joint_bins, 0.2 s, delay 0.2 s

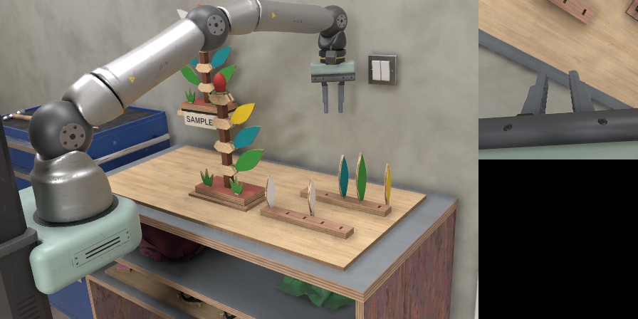R joints 10 62 -13 39 9 82 -52, 721 -182 230, -4 -2 -100, -56 83 1, 26. Torso joints 558. Base. Camera -467 -902 593, 70 63 -33, 65 -76 -8

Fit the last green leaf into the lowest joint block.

138 120 126 149 133 114 141 59 128 128 128 128
